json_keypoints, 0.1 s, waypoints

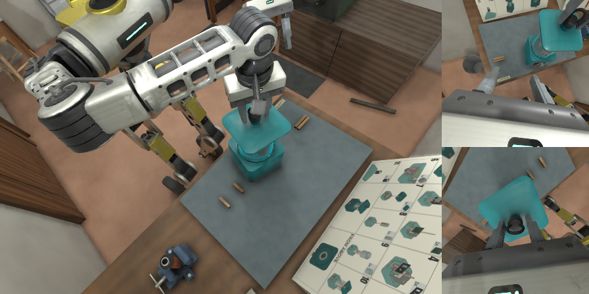R 474 -18 259, 0 0 -100, -65 -76 0, 43. L 413 182 270, 45 -36 -82, -62 -78 0, 65. Base. Camera 648 -292 707, -37 32 -87, 81 57 -14
{"right": {"points": [474.2, -18.1, 379.0, 494.7, 5.8, 259.0, 454.2, -41.9, 258.9]}, "left": {"points": [359.0, 224.6, 368.2, 386.1, 148.6, 269.7, 439.3, 215.0, 269.9]}, "base": [0.0, 0.0, 0.000]}

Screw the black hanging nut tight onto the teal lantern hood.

{"right": {"points": [473.9, -18.3, 379.0, 487.6, 9.9, 259.1, 460.7, -46.5, 259.0]}, "left": {"points": [359.2, 223.9, 368.2, 386.3, 147.8, 269.8, 439.6, 214.2, 269.9]}, "base": [-0.2, -0.1, 0.000]}
